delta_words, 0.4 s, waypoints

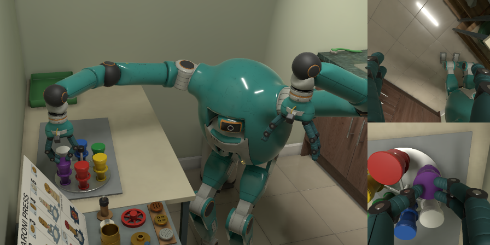R -377 808 1170, 0 100 0, -98 0 -22, 15, tips 0 -17 145, 12 15 146, -12 15 146. L 328 600 975, 0 100 0, -84 0 54, 126, tips 0 75 145, 12 -74 147, -12 -74 147. Base. Camera 1692, 2 49 87, 100 -5 0

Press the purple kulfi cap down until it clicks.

R right 3 up 5 near 4 tipaway 1 close 11t500507498i500495499m500496499 L left 2 near 1 tipaway 0 B500500500
